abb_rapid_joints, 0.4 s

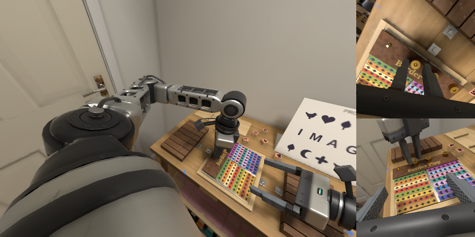R joints 61 31 -79 96 -54 41 -69, 392 82 85, -18 92 -34, 98 19 0, 110. L joints 70 59 -75 123 81 -94 -167, 364 225 57, 0 0 -100, 75 66 0, 26. Torso joints 409. Base. Head 57 38. Camera 87 72 434, 43 66 -62, 84 -54 0
T_ROB_R: MoveAbsJ [60.5,31.0,-78.7,96.2,-54.3,41.2,-68.7], vmax, fine, tool0;
T_ROB_R: g_MoveTo 110.0;
T_ROB_L: MoveAbsJ [70.0,59.3,-74.5,122.6,80.6,-94.0,-166.8], vmax, fine, tool0;
T_ROB_L: g_MoveTo 25.9;
Set_torso [408.6];
Set_base [0.0,0.0,0.0];
Set_head [57.0,38.0];

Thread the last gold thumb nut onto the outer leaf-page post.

T_ROB_R: MoveAbsJ [60.5,30.9,-78.7,96.1,-54.3,41.2,-68.8], vmax, fine, tool0;
T_ROB_L: MoveAbsJ [74.4,58.4,-73.3,118.6,84.5,-97.0,-156.7], vmax, fine, tool0;
